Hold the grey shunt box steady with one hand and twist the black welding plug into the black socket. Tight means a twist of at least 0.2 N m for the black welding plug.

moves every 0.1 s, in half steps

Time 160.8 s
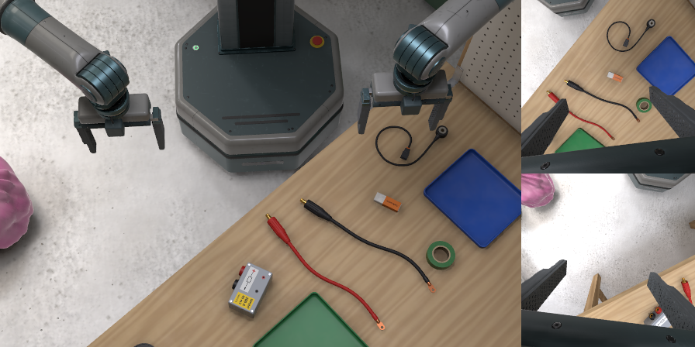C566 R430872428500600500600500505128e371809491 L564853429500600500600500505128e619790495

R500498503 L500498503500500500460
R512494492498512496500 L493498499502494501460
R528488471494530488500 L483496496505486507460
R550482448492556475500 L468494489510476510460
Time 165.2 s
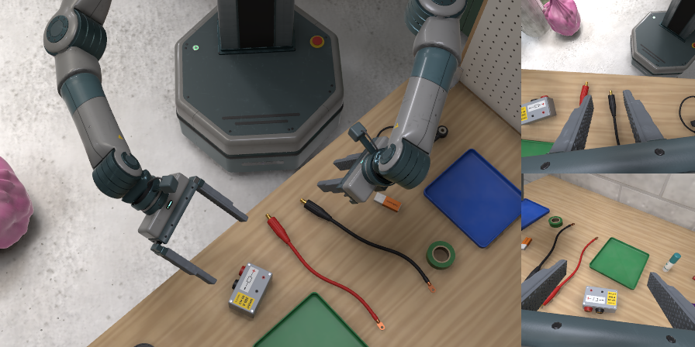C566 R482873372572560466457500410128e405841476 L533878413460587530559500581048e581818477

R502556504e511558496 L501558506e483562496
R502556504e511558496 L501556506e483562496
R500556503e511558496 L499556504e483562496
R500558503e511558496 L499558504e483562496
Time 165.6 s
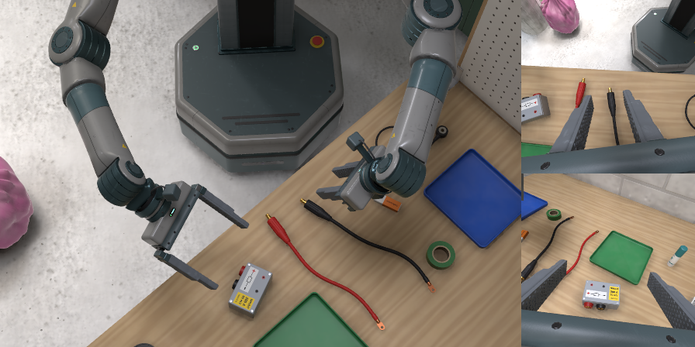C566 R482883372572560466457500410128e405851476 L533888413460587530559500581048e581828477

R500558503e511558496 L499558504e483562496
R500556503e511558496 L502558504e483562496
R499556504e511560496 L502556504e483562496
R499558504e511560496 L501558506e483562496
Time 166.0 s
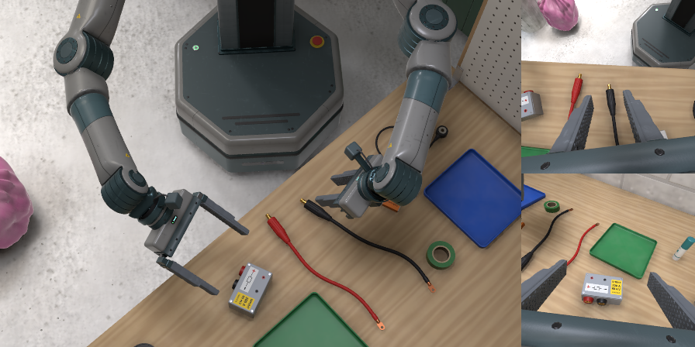C566 R482892372572560466457500410128e405861476 L533897413460587530559500581048e581838477

R502558504e511560496 L499558504e484562497
R500558503e511560496 L499560504e484562497
R500558503e511560496 L501558506e484562497
R500556503e511558496 L501556506e484562497
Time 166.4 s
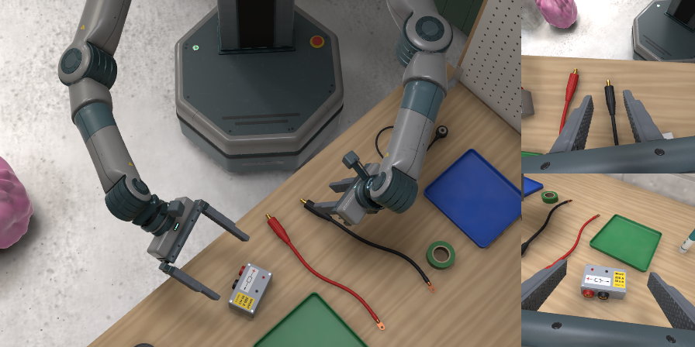C566 R482903372572560466457500410128e405871476 L533908413460587530559500581048e581848477

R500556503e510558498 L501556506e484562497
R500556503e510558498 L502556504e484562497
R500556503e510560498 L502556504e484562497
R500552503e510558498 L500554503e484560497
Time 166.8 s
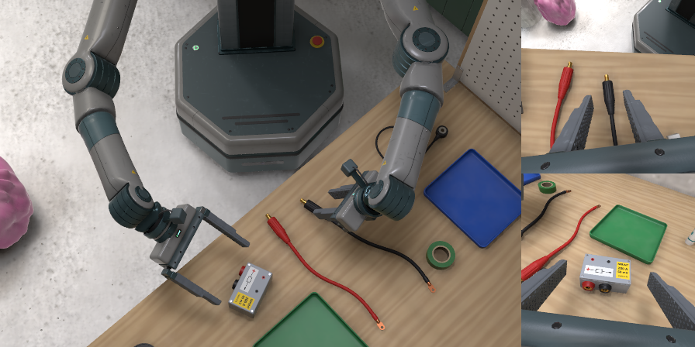C566 R482913372572560466457500410128e405881476 L533917413460587530559500581048e581858477

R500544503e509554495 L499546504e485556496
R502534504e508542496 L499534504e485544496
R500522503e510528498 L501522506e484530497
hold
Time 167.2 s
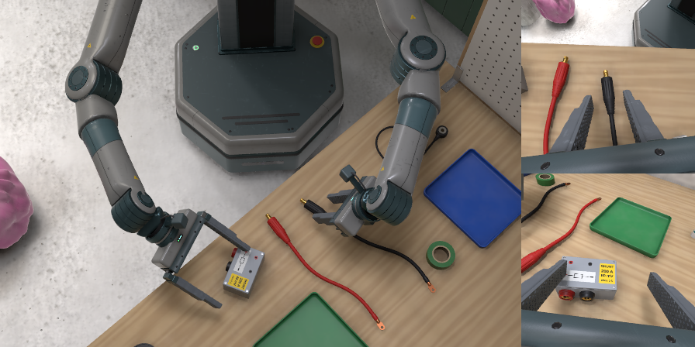C566 R482919372572560466457500410128e405888476 L533923413460587530559500581048e581865477

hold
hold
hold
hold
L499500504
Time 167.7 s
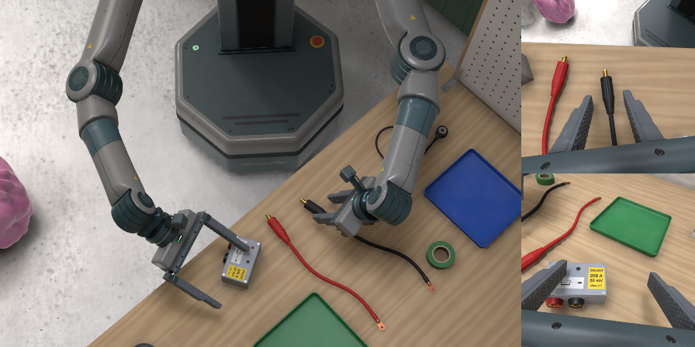C566 R482919372572560466457500410128e405889476 L533924413460587530559500581048e581866477

hold
R497496516500498500500
R488492540500492500500
R481490562500486500500
R475492575500484500500
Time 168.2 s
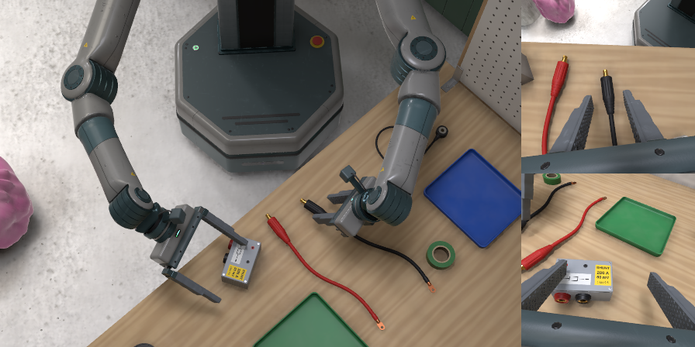C566 R481918377573560468460500408128e401890477 L533924413460587530559500581048e581866477

R476496571498484499500
R481504559500486500500
R497518536501490498500
R520534514
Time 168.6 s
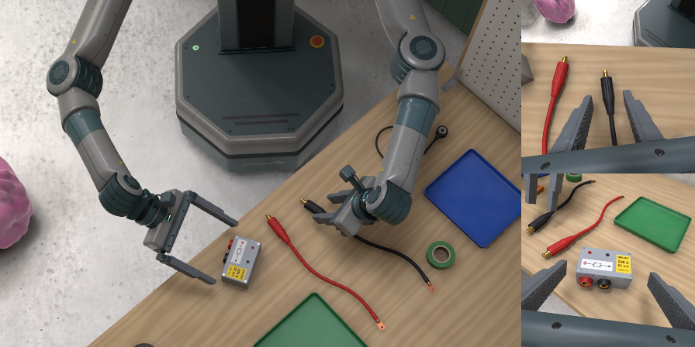C566 R477919386575560474467500406128e393893481 L533924413460587529559500581048e581866477

R539546496
R548552488
R546548488
R536538491
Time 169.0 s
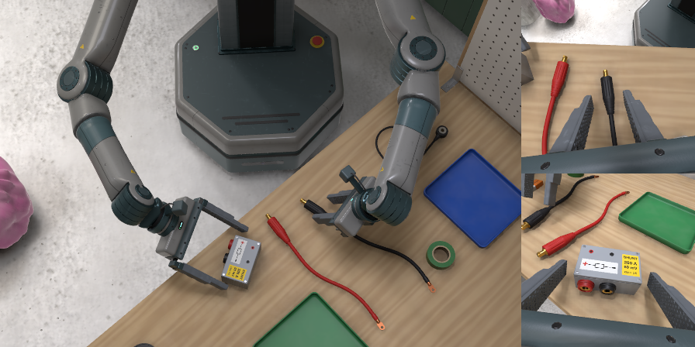C566 R484927385576560475469501405128e399897480 L533924413460587530559500581048e581866477

R525524495
R514514499
R507506501
hold
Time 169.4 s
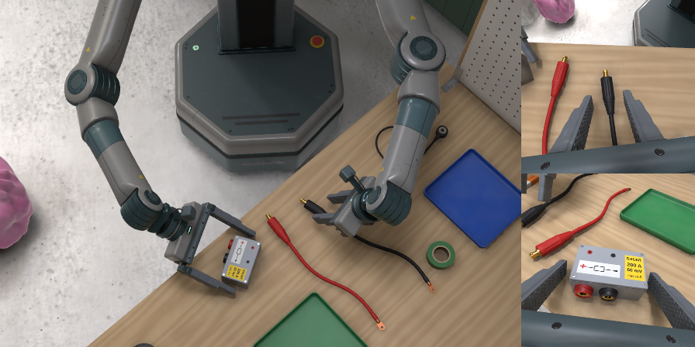C566 R487931384576560475468500405128e402898479 L533924413460587529559500581048e581866477

hold
hold
R500498503499500502460
R500498503499500502460
R500498503500500500460
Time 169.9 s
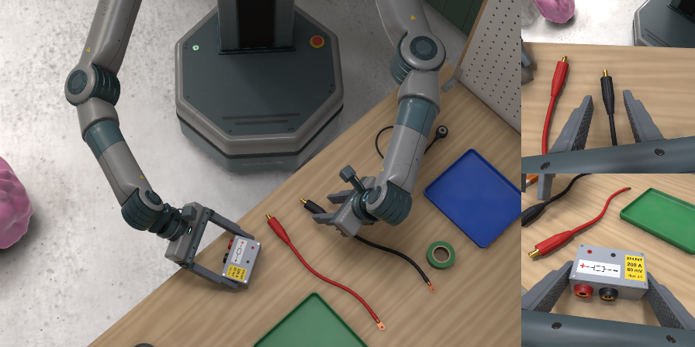C566 R487931384576560475468500405099e402898479 L533924413460587530559500581048e581866477

R502496501500500500490
R502496501500500500490
R502496501500500500490
hold
R500496503
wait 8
R500480503
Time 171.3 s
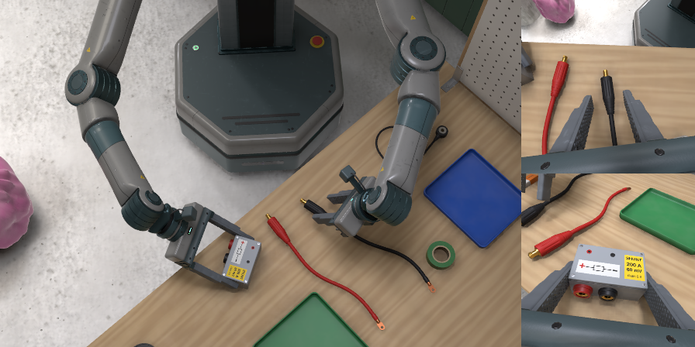C566 R488931384576560475468500405100e402898479 L533924413460587530559500581048e581866477

R500464503500502500500
R499444502500516500500
R497436503500534500500
R498438506498546499500
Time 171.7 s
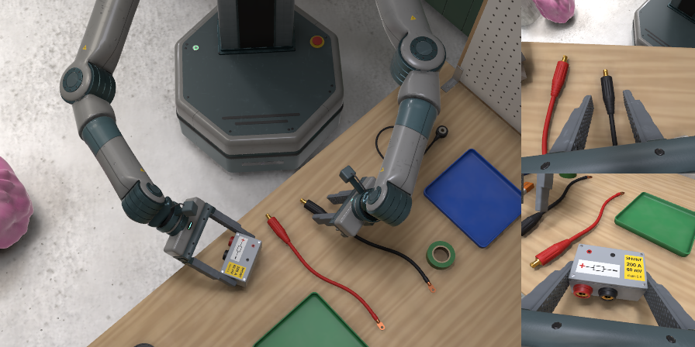C566 R487925384573561469461500408100e399895480 L533924413460587530559500581048e581866477

R498448506498550499500
R499464507500550497500
R499480504500550497500
R501490506500550497500
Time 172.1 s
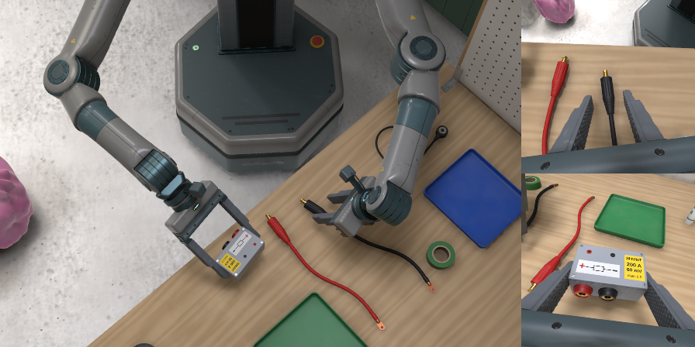C566 R487919384561561449436500423100e391893482 L533924413460587530559500581048e581866477

R499494504500550497500
R498494506500550497500
R499494504500552497500
R499494504500552500500
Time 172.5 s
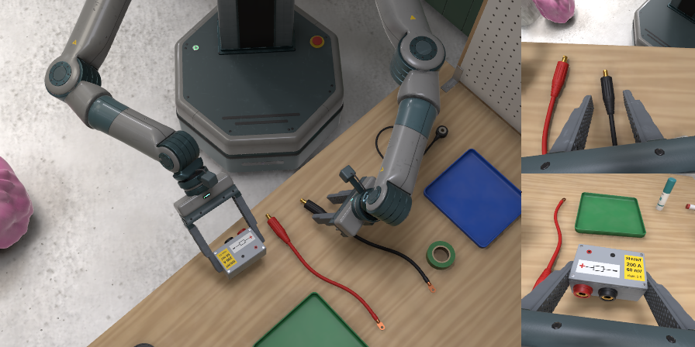C566 R486918384544560433417500445100e392895482 L533924413460587530559500581048e581866477

R499496504500554500500
R497504503500554500500
R497516503498552499500
R497532503498552499500
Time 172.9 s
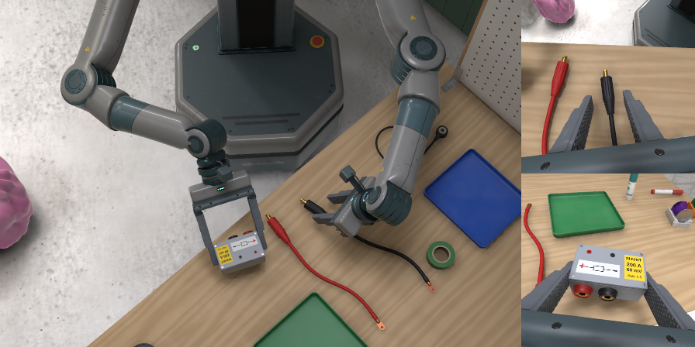C566 R486919384522560423404500472100e401899480 L533924413460587530559500581048e581866477

R496544505500552500500
R498548506500554500500e578516483
R498544506500550500500e575502481
R498536506500536500500e554494484
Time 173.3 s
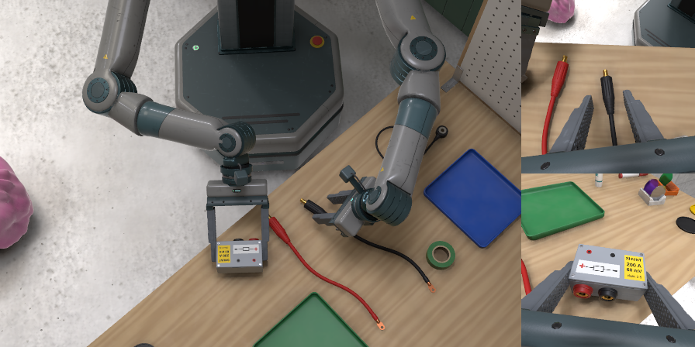C566 R485927385499560420400501502100e413903478 L533924413460587530559500581048e581866477

R499524504e530496491
R497512503
hold
hold
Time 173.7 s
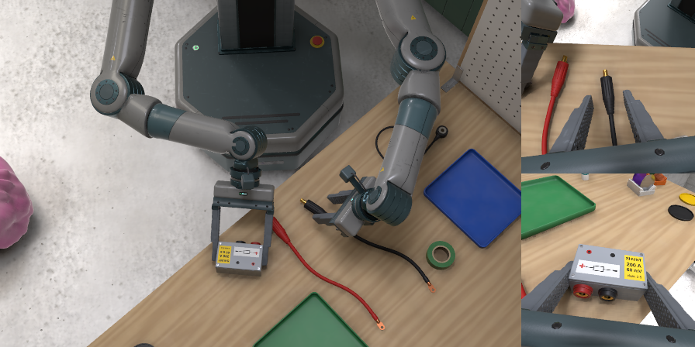C566 R485930385492560420401501510100e416903477 L533924413460587530559500581048e581866477

hold
R499498502499502502500
hold
hold
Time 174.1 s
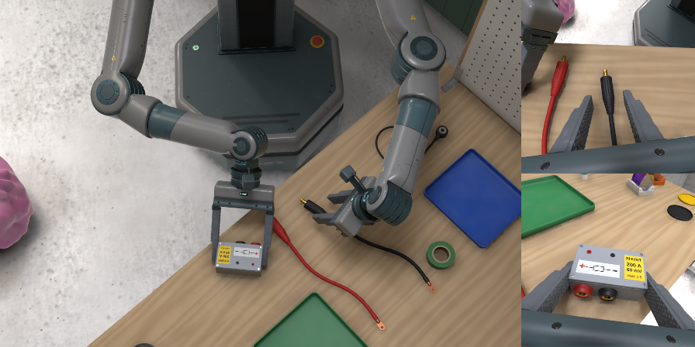C566 R485931385491560420401500511100e416903477 L533924413460587530559500581048e581866477

R500496503500500500500
R500498503500500500522
hold
hold
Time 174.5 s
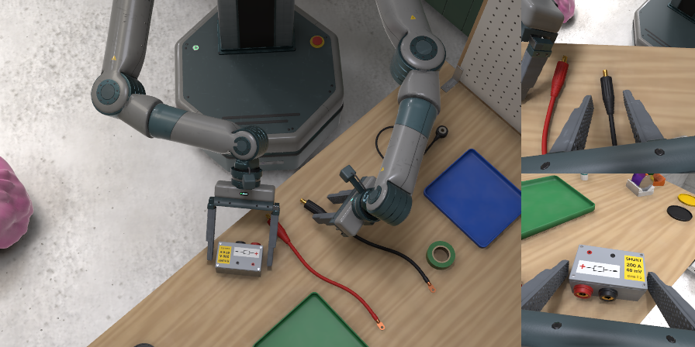C566 R485930385491560420401500511122e416903477 L533924413460587529559500581048e581866477

hold
R499486507500500500504e497484495
R500464513e489452486
R502438520500498500500e479422478
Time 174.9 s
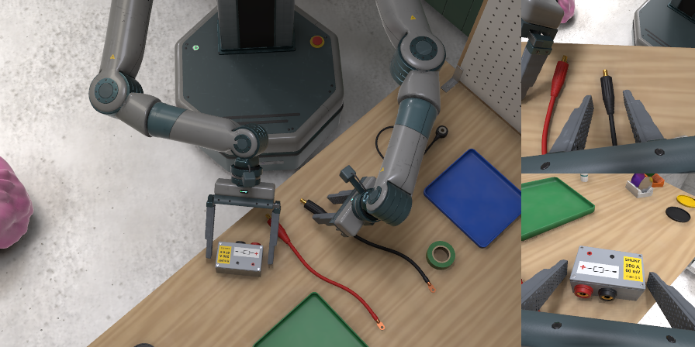C566 R485928386491560420401500511126e416900476 L533924413460587530559500581048e581866477

R502420523500494500500e475418480
R498426522501486498500
R490446512501474498500
R485468506501460498500
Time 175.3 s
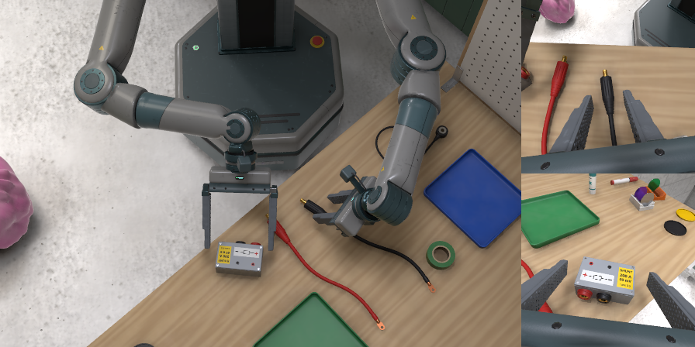C566 R485917388499560420400500502126e409889474 L533924413460587530559500581048e581866477

R479480501500448500500
R476484501498440499500
R475486503498436499500
R472488503498434499500
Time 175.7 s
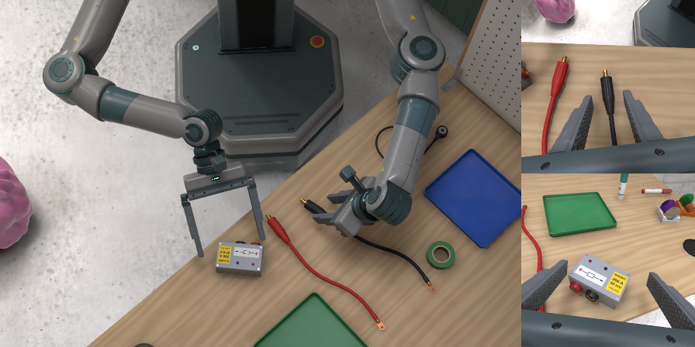C566 R481915388525560424405500469126e393887480 L533924413460587530559500581048e581866477

R472490503498434499500
R473492501497436497462
R473496501498438496500
R473498499498440496500
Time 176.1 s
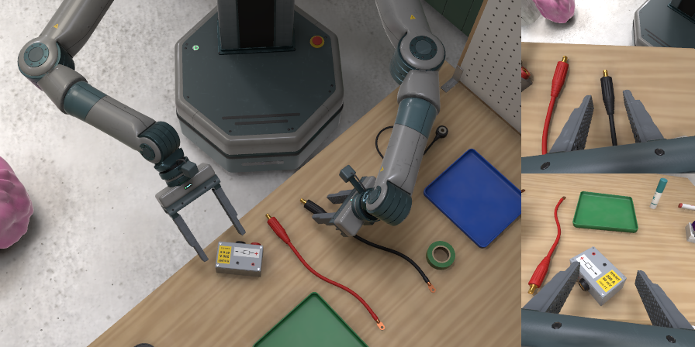C566 R477915389551560438423501437088e379883486 L533924413460587529559500581048e581866477

R473498499497442497500
R474500497497444497500e503512500
R476502498498442499500e526534490
R479508501498438499500
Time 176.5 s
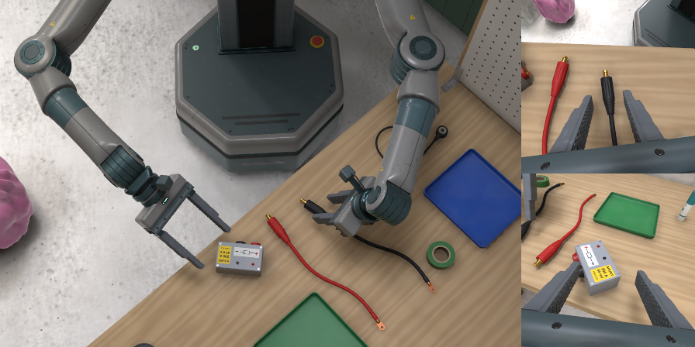C566 R472916387568559457447501415088e377883487 L533924413460587529559500581048e581866477

R480510502497434497500
R482512503497434497500
R485510506497442497500 L502498504
R489508507497452497500
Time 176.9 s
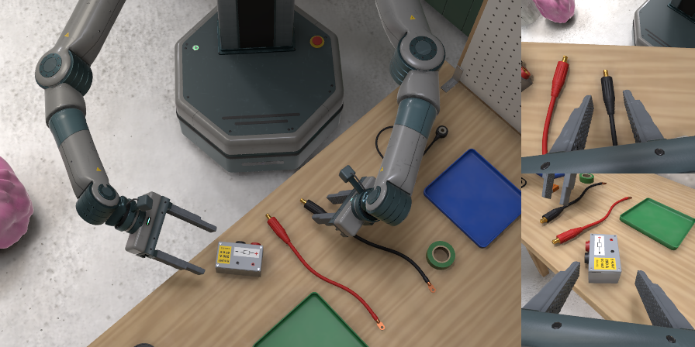C566 R468918387580557483480500402088e389886482 L533924413460587529559500581048e581866477

R495504506498470499500
hold
hold
hold
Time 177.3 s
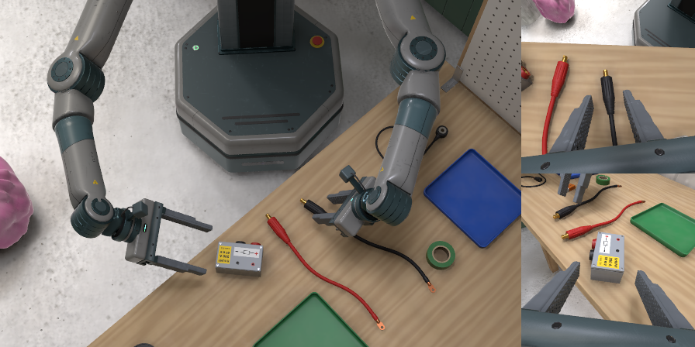C566 R468919388582557491489500401088e396885478 L533924413460587529559500581048e581866477

R500498503
R500498503
hold
R503500503 L499500504
R519516502499500502500 L494512508
R537536499 L489524514
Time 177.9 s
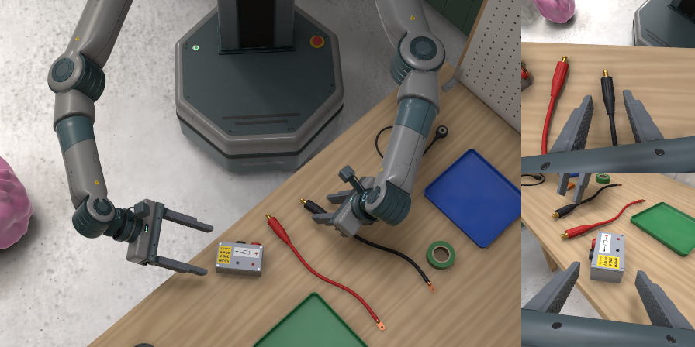C566 R468919388582557491489500401088e396885478 L532924413460587529559500581048e581866477

R551550498 L485534516
R552552496 L485534516
R545542498 L486528514
R533532501 L489520514
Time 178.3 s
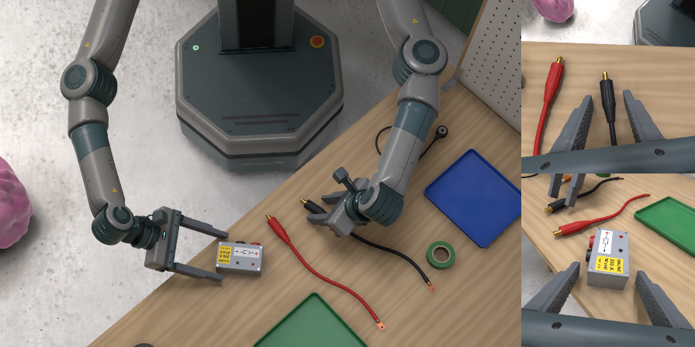C566 R477929387581557491489500401088e402889476 L530931415460587530559500581048e583870477

R522518502 L492512509
R512510502 L497506507
hold
hold
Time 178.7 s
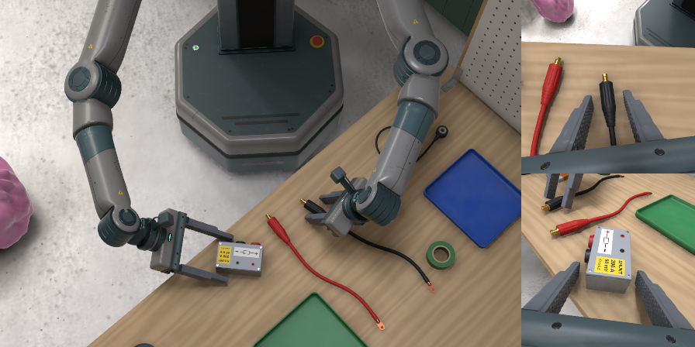C566 R479931386581558491489500401088e404890476 L529932416460587529559500581048e584871478

hold
R500496503500500500460 L500498503500500500460
R500496503500500500460 L500498503500500500460
R500496503500500500460 L500498503500500500460
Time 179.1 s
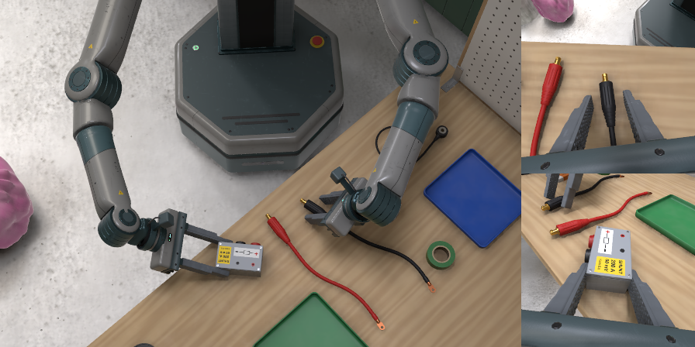C566 R479931386581558491489500401059e405890476 L529932416460587530559500581048e583871478

R500496503500500500490
R502496504500500500490
R502496504500500500490 L499498504500500500470
hold
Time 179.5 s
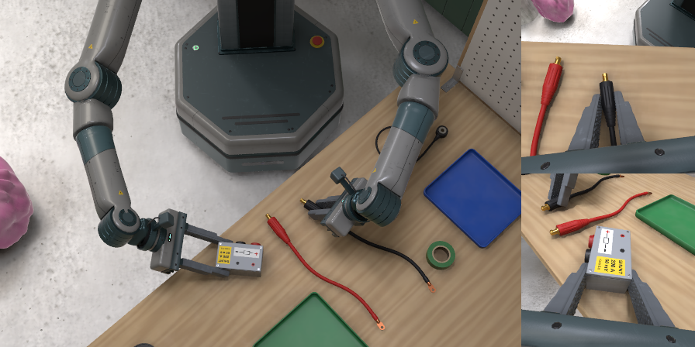C566 R479931386581558491489500401059e405890476 L529932416460587530559500581021e583871478

hold
hold
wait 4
R500482503 L500488503498492499500
R500464503 L498478499498482496500
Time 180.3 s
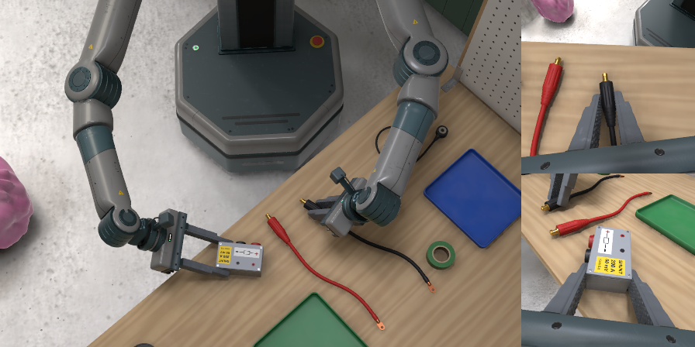C566 R479931386581558491489500401059e405890476 L529932416460587529558500581021e584871478

R503444500500510500500 L497466495496470492500
R507436498498520499500 L492460491496460492500
R508442496498528499500 L487458487496456492500
R509456495500530497500 L482460481496454492500
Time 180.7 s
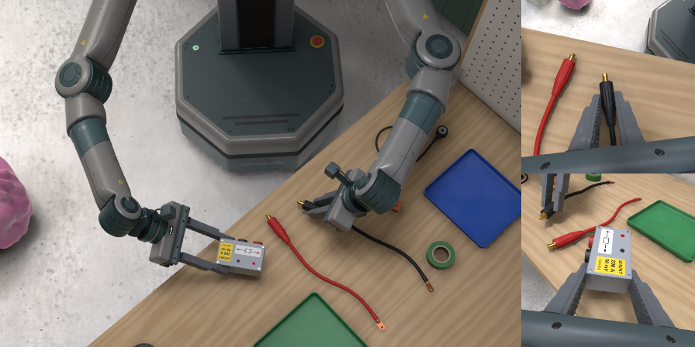C566 R480922385579559484480499402059e398887477 L528926414459589520541499591021e590867479

R511474493500530497500 L477466474498452493500
R511486493500530497500 L474470469497452495500
R512492494500530497500 L472478467498452496500
R512494494500530497500 L469482465497452497500
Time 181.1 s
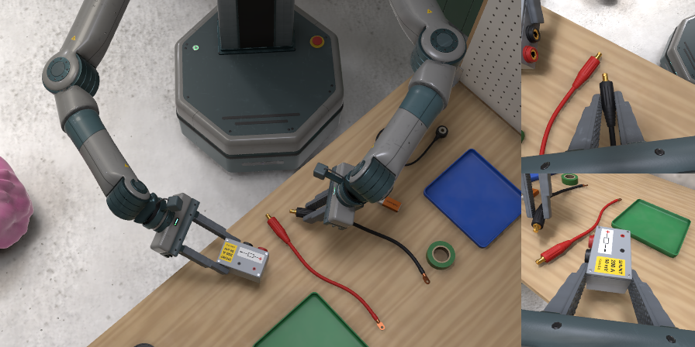C566 R482920384575558470463500407059e392887480 L524922409459591507515499599021e592864480

R513494493498530499500 L467488465497452497500
R513494493498530499500 L468494464496452499500
R513498493498530499500 L468500464494452501500
R513506493500530497500 L469504465496452502500
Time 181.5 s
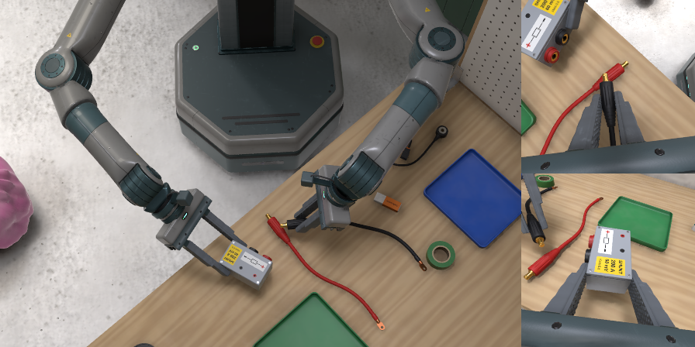C566 R484920382569558457447499415059e389885481 L518921403460591495488500599021e590862479

R515522491500530497500 L468508466496452505500
R515536491500530497500 L468510466496452505500
R516542493498530499500 L470516468495452506500
R515542494498528499500 L471520469497452507500
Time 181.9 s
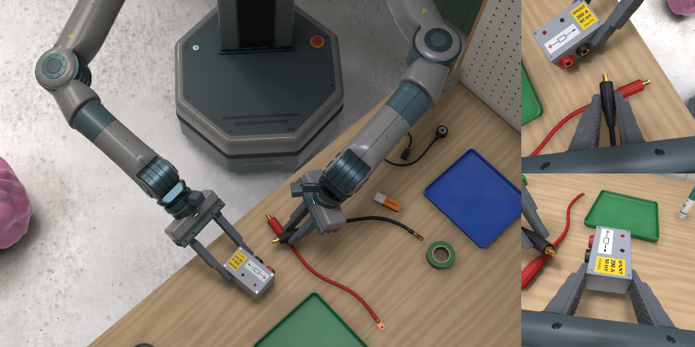C566 R486925380560558445433500426059e389885481 L513923396461590482461502592021e589862479

R511532496498520499500 L474522471495454509500
R508522499 L477526474495454509500
L484524479495462509500
L487518484497470507500
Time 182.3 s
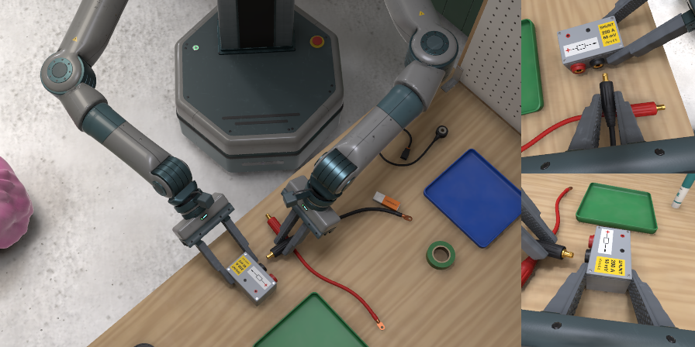C566 R487931379555558440427500432059e391888481 L509928392463588470439501579021e588864479

R499498504498500499500 L493510492498482506500
hold
hold
R500496503
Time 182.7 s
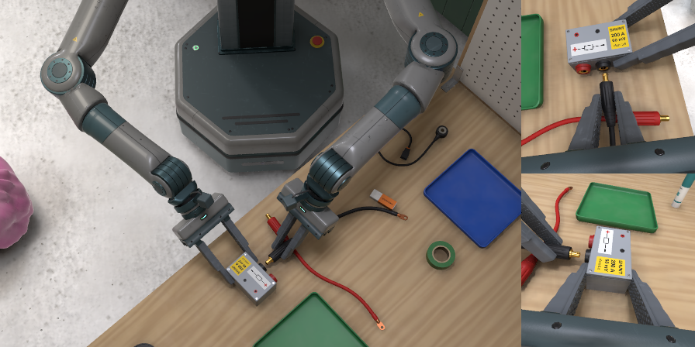C566 R487931379555557440427500432059e391889481 L508929390463586466433500574021e588865479

hold
hold
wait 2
R502496501
hold
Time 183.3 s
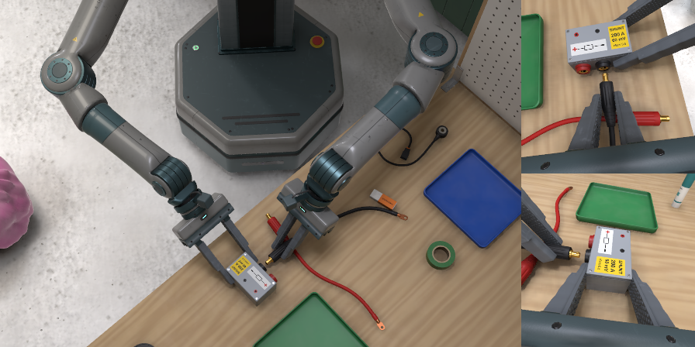C566 R487931379556557440427500432059e391889481 L508929390463587466433500574021e588865479

hold
hold
L497498500500496500500
L494500495
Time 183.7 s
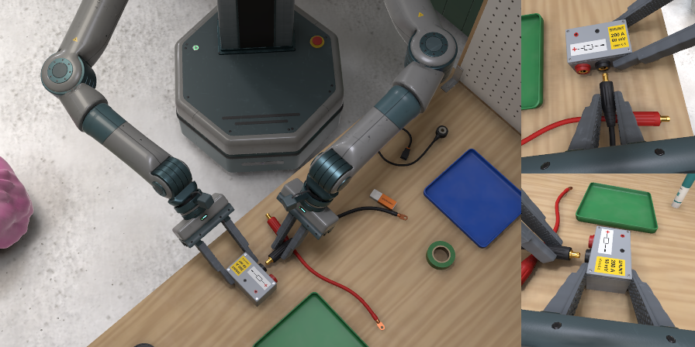C566 R487931379555557440427500432059e391889481 L508929390463587466432500573021e588865479

L492500494500496500500
L492498494
L492498494499498502500
L492496494
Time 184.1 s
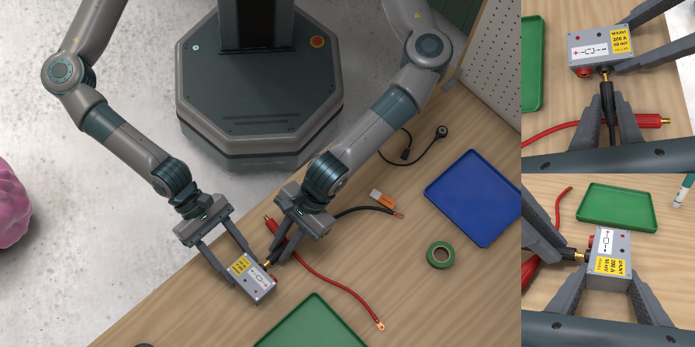C566 R487931379556557440427500432059e391889481 L506930388464587466431500573021e586865478

L492498494
L489496494
L486498491
L486498489
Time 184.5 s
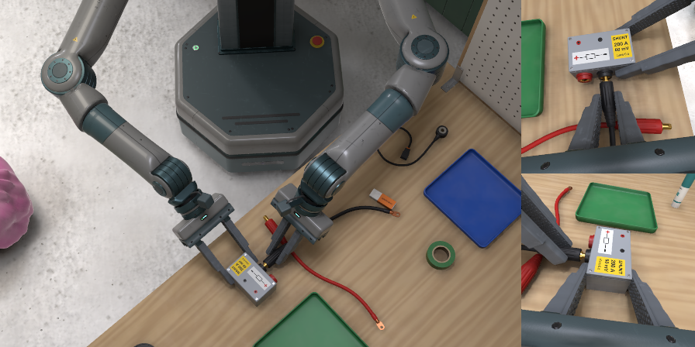C566 R487931379555557440427500432059e391889481 L505929387463586465431500572021e583866477

L489498491
hold
L497498500
hold
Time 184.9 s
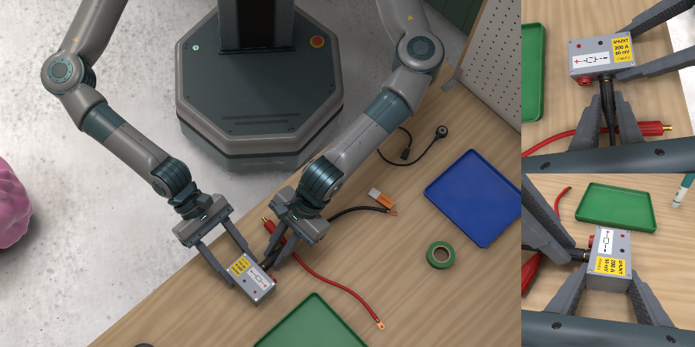C566 R487931379555557440427499432059e391889481 L504929386463586465431500573021e581866477

R503498505
hold
L499498502492500494500
L499498502480500481500e494474498
L500498500467498468500
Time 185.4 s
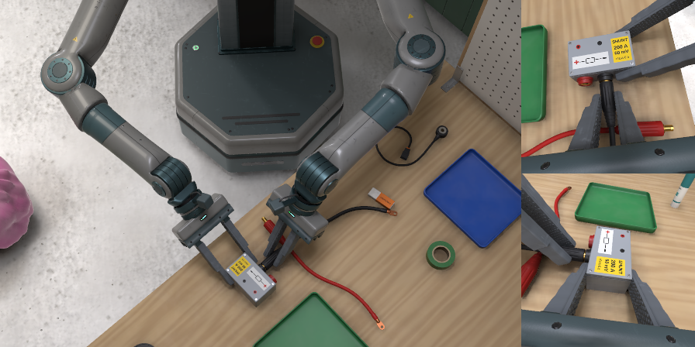C566 R487931379555557440426499432059e391889481 L504929386469586460431509572021e581864477

L502498501459498462500
L502500501457500460500
L502500501456500459500
L502498501462500464500
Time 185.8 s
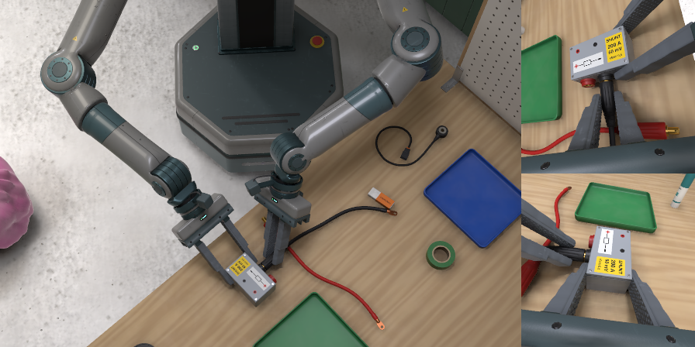C566 R487931379555557440427499432059e391888481 L504929386488578439437542565021e579857476

L502498501473500473500
L502498501485500483510
L502498501492500491508
hold
